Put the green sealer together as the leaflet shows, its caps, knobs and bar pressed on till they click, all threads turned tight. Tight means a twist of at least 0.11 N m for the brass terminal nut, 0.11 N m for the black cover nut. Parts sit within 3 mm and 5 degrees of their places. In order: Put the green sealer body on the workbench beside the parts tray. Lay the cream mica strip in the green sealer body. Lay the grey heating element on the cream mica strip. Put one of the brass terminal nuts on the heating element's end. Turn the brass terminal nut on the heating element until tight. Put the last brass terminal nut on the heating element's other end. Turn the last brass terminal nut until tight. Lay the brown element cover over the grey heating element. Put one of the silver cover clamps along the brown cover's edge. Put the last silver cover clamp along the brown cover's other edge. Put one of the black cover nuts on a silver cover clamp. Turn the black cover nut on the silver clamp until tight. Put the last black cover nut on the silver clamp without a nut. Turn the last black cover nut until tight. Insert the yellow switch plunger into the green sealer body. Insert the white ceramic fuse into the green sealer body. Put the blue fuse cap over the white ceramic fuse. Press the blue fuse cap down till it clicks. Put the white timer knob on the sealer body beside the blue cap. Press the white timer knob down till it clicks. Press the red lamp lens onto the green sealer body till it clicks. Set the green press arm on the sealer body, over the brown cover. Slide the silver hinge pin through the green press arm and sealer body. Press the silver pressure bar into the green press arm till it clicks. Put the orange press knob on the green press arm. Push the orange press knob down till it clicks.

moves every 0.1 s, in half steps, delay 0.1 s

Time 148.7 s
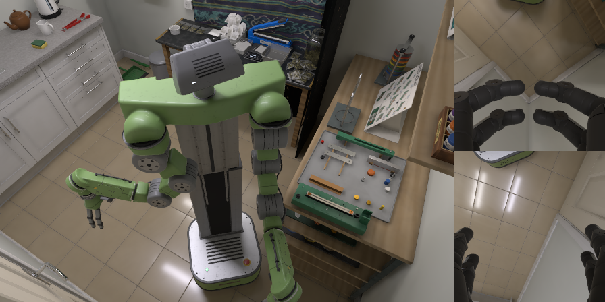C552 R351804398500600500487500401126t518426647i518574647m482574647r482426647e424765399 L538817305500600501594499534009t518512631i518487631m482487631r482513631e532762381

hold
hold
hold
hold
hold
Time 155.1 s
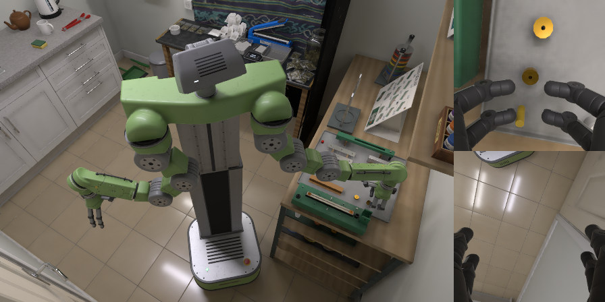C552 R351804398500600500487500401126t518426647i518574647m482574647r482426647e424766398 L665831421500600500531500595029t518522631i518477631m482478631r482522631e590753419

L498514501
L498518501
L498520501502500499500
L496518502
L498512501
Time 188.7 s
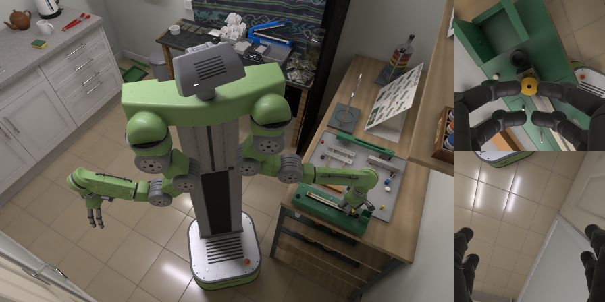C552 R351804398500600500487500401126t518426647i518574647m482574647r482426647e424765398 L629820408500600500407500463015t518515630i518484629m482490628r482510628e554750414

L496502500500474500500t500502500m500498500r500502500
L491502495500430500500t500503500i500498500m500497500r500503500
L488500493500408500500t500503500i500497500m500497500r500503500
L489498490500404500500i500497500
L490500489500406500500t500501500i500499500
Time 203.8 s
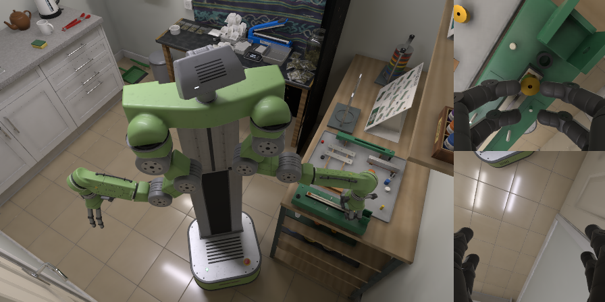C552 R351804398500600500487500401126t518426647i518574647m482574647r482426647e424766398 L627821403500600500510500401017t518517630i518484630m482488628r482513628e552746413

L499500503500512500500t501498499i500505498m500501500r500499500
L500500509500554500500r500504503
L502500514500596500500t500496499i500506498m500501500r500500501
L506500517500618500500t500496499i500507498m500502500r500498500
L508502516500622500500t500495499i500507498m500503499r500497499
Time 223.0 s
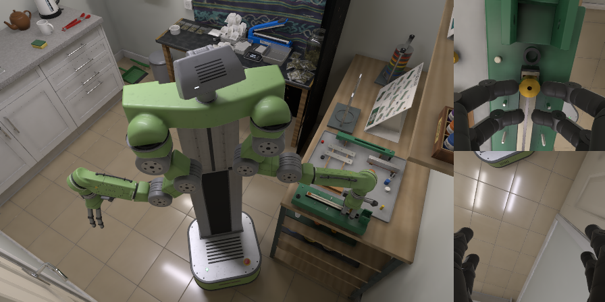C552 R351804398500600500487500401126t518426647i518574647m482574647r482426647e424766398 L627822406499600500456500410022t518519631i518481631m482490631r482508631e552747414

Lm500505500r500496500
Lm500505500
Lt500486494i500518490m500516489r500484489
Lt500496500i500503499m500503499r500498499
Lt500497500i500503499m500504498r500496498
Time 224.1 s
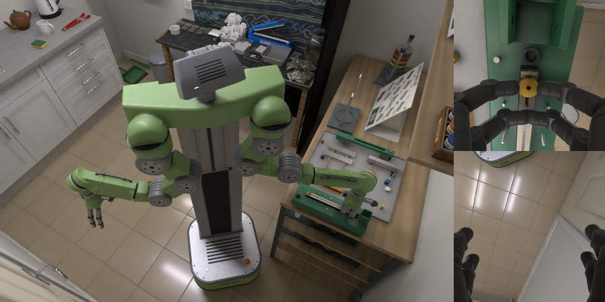C552 R351804398500600500487500401126t518426647i518574647m482574647r482426647e424766398 L627822406500600500445500417015t518514630i518483630m482495630r482504630e552748414

L508500507500568500500
L505500502500530500500
hold
hold
L502500499498516501500t498472474i500539464r500463458
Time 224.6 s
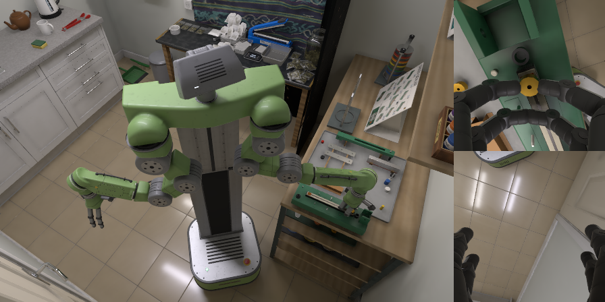C552 R351804398500600500487500401126t518426647i518574647m482574647r482426647e424766398 L628822407500600500423500437014t520514631i518484630m482495631r482504630e552749414

L504500500498528501500
L504500500500524500500
hold
hold
L504500498498516501500
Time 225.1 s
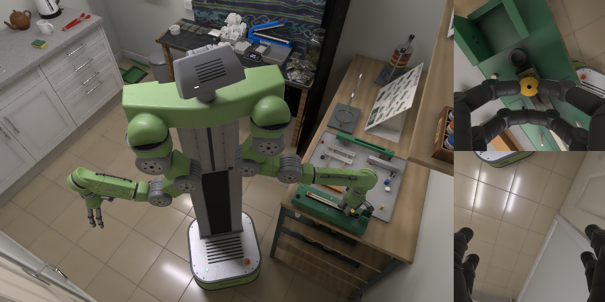C552 R351804399500600500487500401126t518426647i518574647m482574647r482426647e424766398 L628822408500600500415500448014t520514631i518484630m482494631r482504630e553749414

L506500499498530501500
L504500500498526501500
hold
L501500497
L501500497501502502500
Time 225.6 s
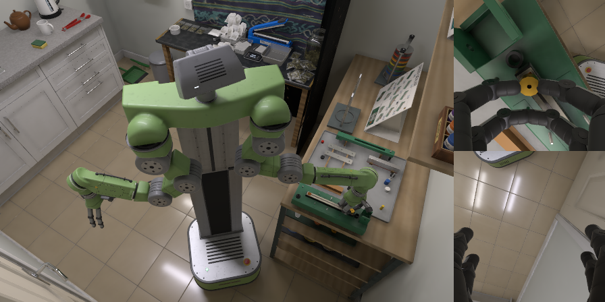C552 R351804399500600500487500401126t518426647i518574647m482574647r482426647e424766398 L629822408500600499408500460014t520514631i518484630m482494631r482504630e553750415

hold
hold
L504500498498518501500
L505500497498530501500t498472473i501539464
L504500498500524500500i501539464
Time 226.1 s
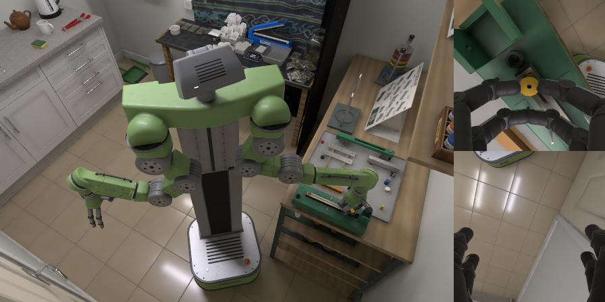C552 R351804399500600500487500401126t518426647i518574647m482574647r482426647e424766398 L630822408500600500405500469014t520514631i518484630m482494631r482504630e554750415

L503500496500512500500i501539464
L501500497i502539464
Li502539464
Lt499477482i502533475m500532470r500469470
Lt499491495i501514494m500514492r500486492
Lt500501500i500501500m500501500r500499500
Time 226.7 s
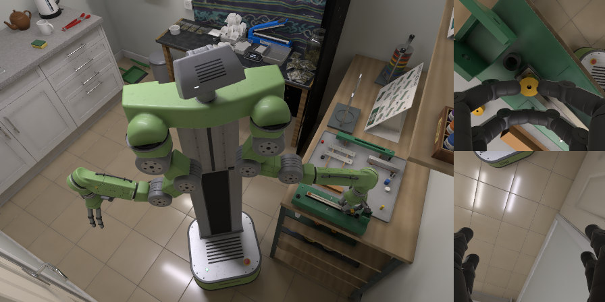C552 R351804399500600500487500401126t518426647i518574647m482574647r482426647e424766398 L630822408500600500404500473014t518514631i518484631m482495631r482504631e554750415

Lt501501500i500499500m500499500r500501500
Lt501501499i500498500m500499499r500501499
Lt500502499i500498500m500499499r500501499
Lt500504499i500495499m500494499r500506499
Lt500508499i500490499m500487499r500514499
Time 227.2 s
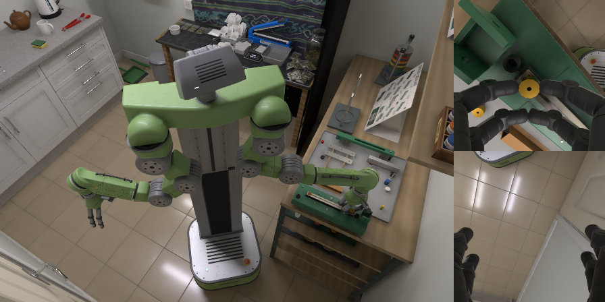C552 R351804398500600500487500401126t518426647i518574647m482574647r482426647e424766398 L630822408500600500403500474021t519518631i518481631m482491631r482507631e554750414

Lt499504500i500492500
Lt499501500i500497500m500492500
Lt499498500i500502500
Li500504500
Lt500499500i500505500
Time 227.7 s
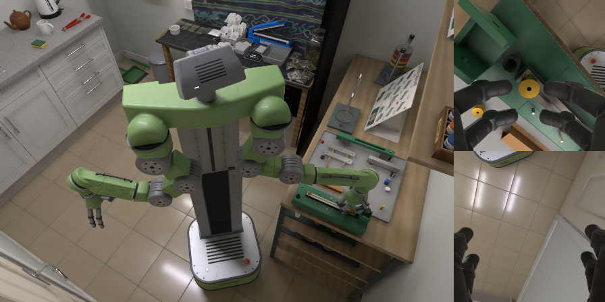C552 R351804398500600500487500401126t518426647i518574647m482574647r482426647e424766398 L630822408500600500403500474029t518521630i518476631m482480631r482520630e554750414

hold
hold
L492500497500454500500
L488498493500410500500
L486498489501388502500
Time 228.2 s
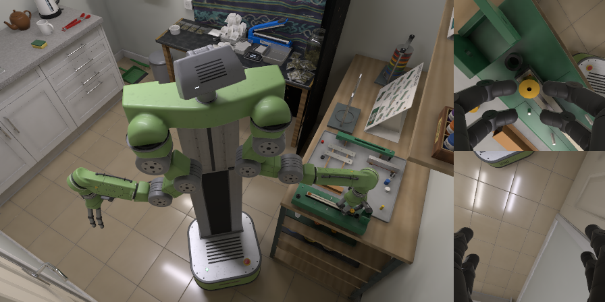C552 R351804398500600500487500401126t518426647i518574647m482574647r482426647e424766398 L629822407500600500416500446025t518521631i518479631m482480631r482520630e553749414

L488498488500394500500t500498500i500503500m500503500r500498500
L492500493500432500500t500496500i500505500m500505500r500495500
Lt500496500i500505500m500505500
L500500500500496500500t500496500i500501500m500505500r500495500
Lt500497500i500499500m500505500r500495500
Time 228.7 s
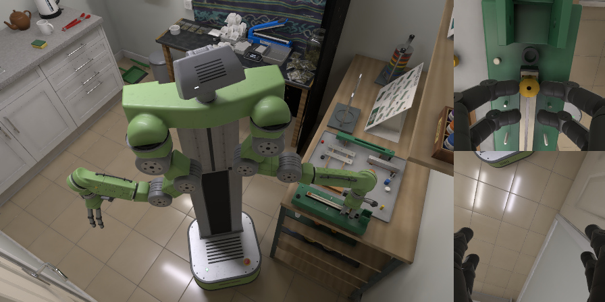C552 R351804398500600500487500401126t518426647i518574647m482574647r482426647e424766398 L627822406500600500453500412018t518516631i518482631m482485631r482515630e552747414

Lt500502500m500505500r500495500
Lm500505500r500495500
Lm500505500r500495500
Lm500505500r500495500
Lm500505500r500495500
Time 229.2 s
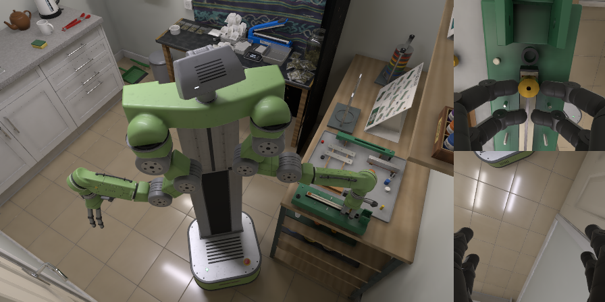C552 R351804398500600500487500401126t518426647i518574647m482574647r482426647e424766398 L627822405500600500453500412022t518519631i518481631m482492631r482508630e552747414

Lt500498499i500502499m500501499r500500499
Lt500486493i500519489m500516488r500484489
Lt500496500i500503500m500503500r500497500
Lt500497499i500505498m500504498r500496498
Lt500486492i500521487m500520485r500481486
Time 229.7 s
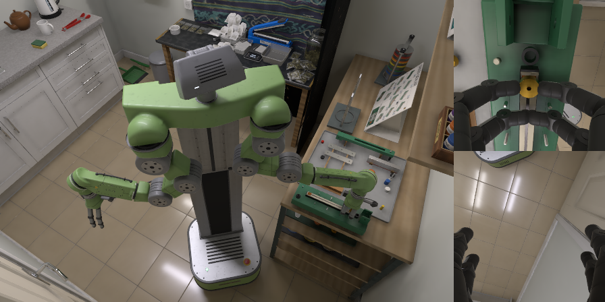C552 R351804398500600500487500401126t518426647i518574647m482574647r482426647e424766398 L627822406500600500453500412016t518515630i518483631m482494630r482506630e552747414

Lt500476482i500534471m500532467r500469468
Lt500473478i500538464m500535461r500466462
Lt500472477i500539463m500536461r500465462
L501498502i500540462r500464462
L501498502500506500500
L502500504500510500500t500472476m500536460r500464461
L501500502498510501500
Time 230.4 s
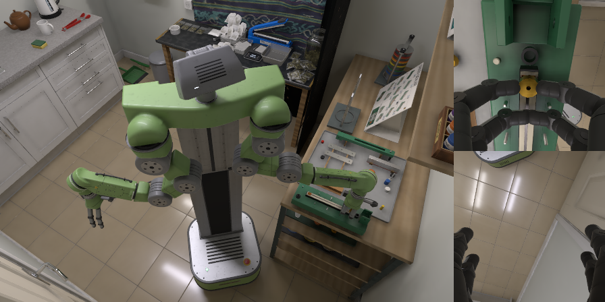C552 R351804398500600500487500401126t518426647i518574647m482574647r482426647e424766398 L627822406500600500451500413014t519514630i518483631m482495630r482505630e552747414

hold
hold
L502500504500524500500
L503500507500542500500
L503500505500534500500
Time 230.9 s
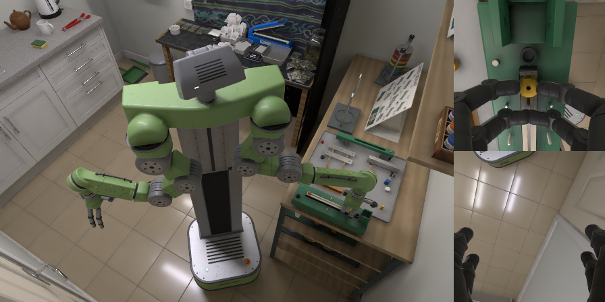C552 R351804398500600500487500401126t518426647i518574647m482574647r482426647e424766398 L627822406500600500441500419014t518513631i518483631m482495630r482505630e552747414

hold
hold
L504500503500524500500
L505500506500544500500
L504500505498536501500
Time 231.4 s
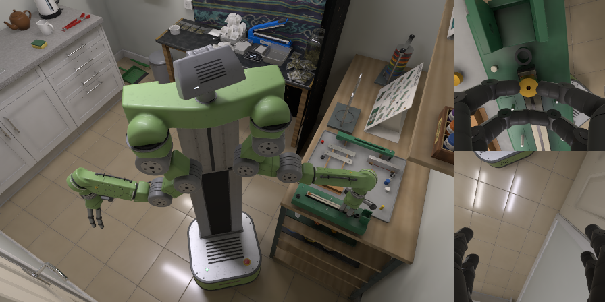C552 R351804398500600500487500401126t518426647i518574647m482574647r482426647e424766398 L628822407500600500426500432014t518514631i518483631m482495630r482505630e552748414

hold
hold
Lt501472473r500464460
L501500502500506500500
L504500503500524500500
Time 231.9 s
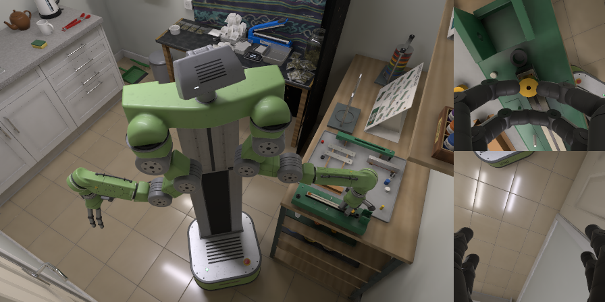C552 R351804398500600500487500401126t518426647i518574647m482574647r482426647e424766398 L628822407500600500419500442015t518514631i518483631m482495630r482505630e553748414

L506500504500542500500
L505500502500534500500
hold
hold
Lt500477481i500535472m500531471r500469472
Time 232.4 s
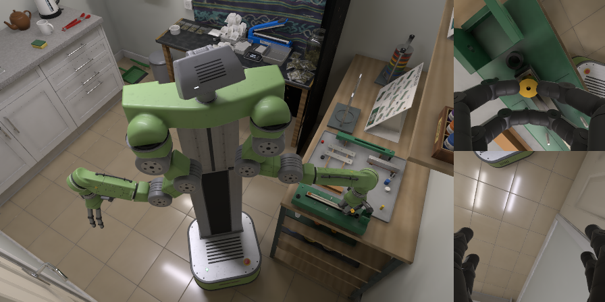C552 R351804398500600500487500401126t518426647i518574647m482574647r482426647e424766398 L629822407500600500410500457015t518514631i518483631m482495630r482505630e553749414

Lt500491494i500515493m500513492r500487492
Lt500501500i500501500m500501500r500499500
Lt499502500i500499500m500499500r500501500
Lt500502500i500498500r500501500
Lt500502499i500498500m500499499r500501499
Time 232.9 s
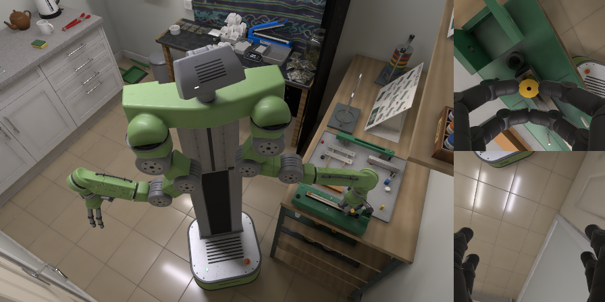C552 R351804398500600500487500401126t518426647i518574647m482574647r482426647e424766398 L629822407500600500410500457020t518517631i518481632m482493631r482507631e553749414

Lt500504499i500495499m500494499r500506499
Lt500508500i500490499m500486500r500513500
Lt500504500i500493499m500487500
Lt500501500i500498499
Li500503500r500504500
Li500505500
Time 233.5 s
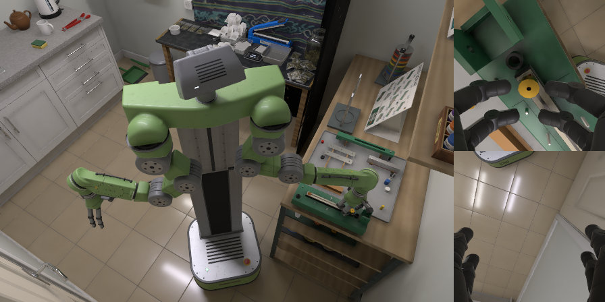C552 R351804398500600500487500401126t518426647i518574647m482574647r482426647e424766398 L629822407500600500409500458032t518522631i518474631m482480631r482520631e553749414

Lt500499500i500505500
hold
hold
L498492501
L499484503
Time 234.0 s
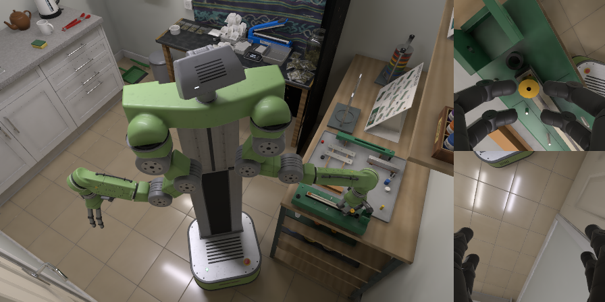C552 R351804398500600500487500401126t518426647i518574647m482574647r482426647e424766398 L629822407500600500409500458026t518521631i518479631m482479631r482521631e553749414

L503476505
L505472511t500501500i500499500m500499500r500501500
L513476523498496501500
L522488536498492501500i500498500m500498500r500501500
L535510554500490500500t500501500i500499500r500501500
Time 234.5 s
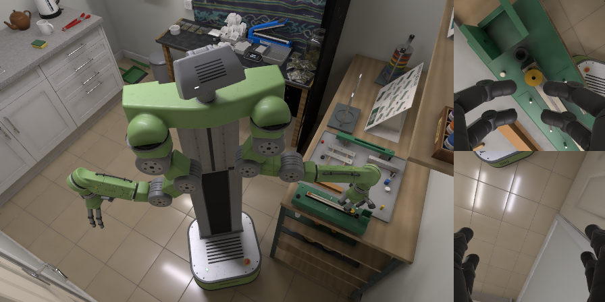C552 R351804398500600500487500401126t518426647i518574647m482574647r482426647e424766398 L632816412499600499411499455028t518522631i518478631m482478631r482522631e556747416

L543530566502488499500m500499500
L544544572502486499500
L543550570500488500500
L537546562500490500500
L530538548501492497500
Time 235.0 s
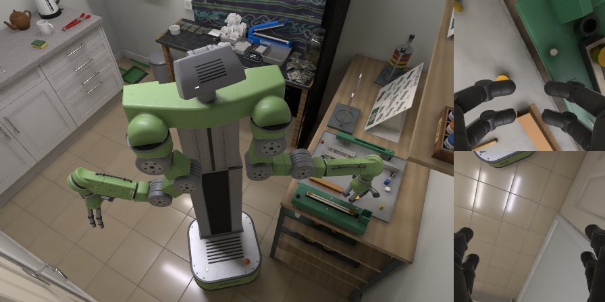C552 R351804398500600500487500401126t518426647i518574647m482574647r482426647e424766398 L641826428498600499415498447029t518523631i518478631m482477631r482522631e568749421

L517524532501494497500
L510514520501496497500
hold
L501502502
hold
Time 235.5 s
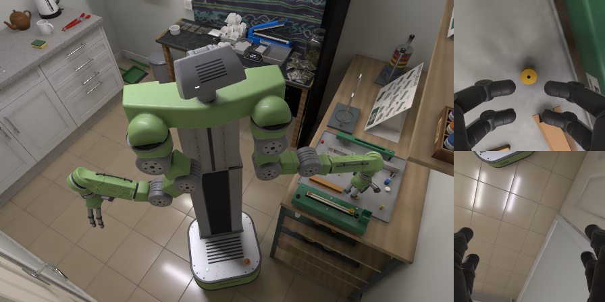C552 R351804398500600500487500401126t518426647i518574647m482574647r482426647e424766398 L645830434500600499417499444029t518523631i518478631m482477631r482522631e571751423

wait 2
L498502501
L498508501
L500516500
L500520500502500499500
L499522498
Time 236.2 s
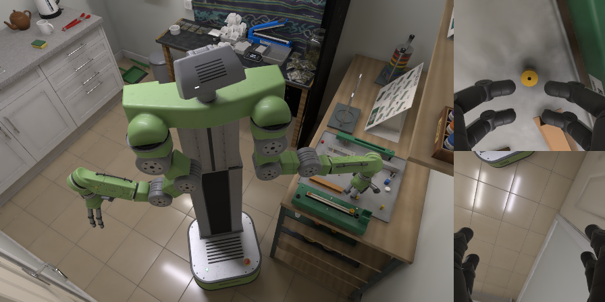C552 R351804399500600500487500401126t518426647i518574647m482574647r482426647e424766398 L646833434500600500418500443029t518523631i518478631m482477631r482522631e572752423

L499522498
L500514500
L498508501
L498502501
hold
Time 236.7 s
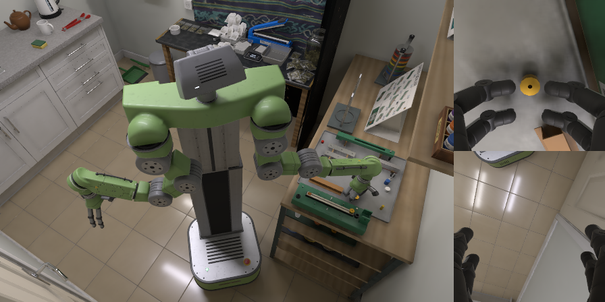C552 R351804398500600500487500401126t518426647i518574647m482574647r482426647e424766398 L646837434500600500417500444029t518523631i518478631m482477631r482522631e572753423

hold
Lt500494500i500505500m500505500r500495500
hold
Li500505500m500505500r500495500
Lt500498500i500505500m500505500r500495500
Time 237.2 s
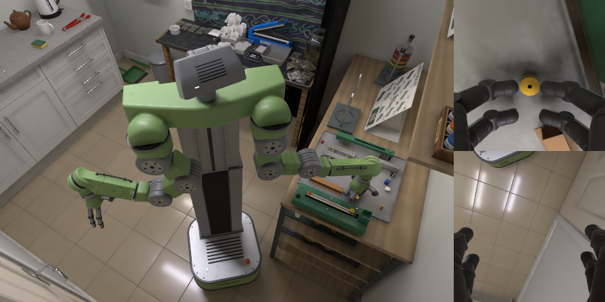C552 R351804398500600500487500401126t518426647i518574647m482574647r482426647e424766398 L645837434500600500417500444019t518517631i518482631m482482631r482518631e572753423

Lt500498500i500504500m500504500r500496500
Lt500501500i500501500
Lt500499498i500505497m500504497r500496497
Lt500495496i500510494m500509494r500491494
Lt500494496i500511494m500510494r500490494
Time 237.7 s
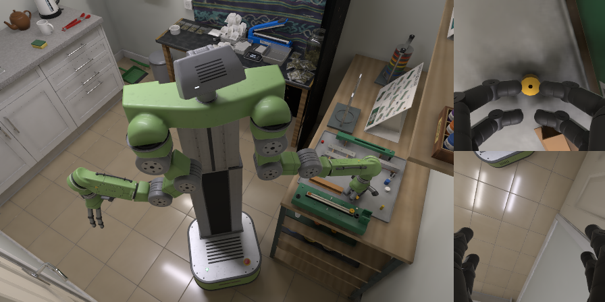C552 R351804399500600500487500401126t518426647i518574647m482574647r482426647e424766398 L646837434500600500417500444015t518517630i518485630m482488628r482511628e572753423

Lt500496498i500506497m500504498r500496498
Lt500494497i500510496m500503500r500497500
Lt500492497i500511496m500503500r500497500
Li500512495m500505499r500495499
Lt500492497
Lt500494498i500510496m500502500r500498500
Lt500495498i500508497m500500501r500500501
Lt500496499i500507498m500498501r500502501
Lt500497499i500505498m500497501r500503501
Li500504499m500497501
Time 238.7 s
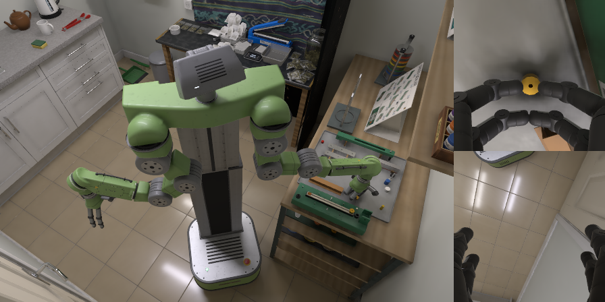C552 R351804399500600500487500401126t518426647i518574647m482574647r482426647e424766398 L646837434500600500417500444014t518516631i518486631m482491629r482508629e572753423

L499498498t500498499r500502501
L499492498m500498501r500502501
L500484500i500503499
L500474500
L498464501
L498452501
